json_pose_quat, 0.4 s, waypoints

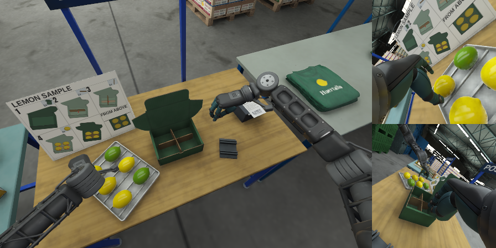R 551 -284 177, 8 41 -91, 18 89 42, 0, tips 14 41 123, 24 48 125, 6 50 125, -10 41 61. L 560 259 74, 6 27 -96, -94 -30 -14, 48, tips 15 -3 124, 15 -90 126, 6 -43 74, -10 -40 66. Camera 226 -26 728, 51 -20 -83, -37 -93 0
{"right": {"position": [0.551, -0.284, 0.177], "rotation": [0.020, 0.097, 0.972, 0.212], "gripper": 0.000, "thumb": [0.014, 0.041, 0.123], "index": [0.024, 0.048, 0.125], "middle": [0.006, 0.050, 0.125], "ring": [-0.010, 0.041, 0.061]}, "left": {"position": [0.560, 0.259, 0.074], "rotation": [0.128, -0.803, 0.579, 0.055], "gripper": 0.048, "thumb": [0.015, -0.003, 0.124], "index": [0.015, -0.090, 0.126], "middle": [0.006, -0.043, 0.074], "ring": [-0.010, -0.040, 0.066]}}

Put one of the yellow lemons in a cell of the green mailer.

{"right": {"thumb": [0.013, 0.043, 0.122], "index": [0.025, 0.050, 0.125], "middle": [0.006, 0.050, 0.124]}, "left": {"position": [0.560, 0.258, 0.044], "rotation": [0.128, -0.803, 0.580, 0.054], "gripper": 0.049, "thumb": [0.015, -0.004, 0.125], "index": [0.015, -0.091, 0.126], "middle": [0.006, -0.044, 0.074]}}
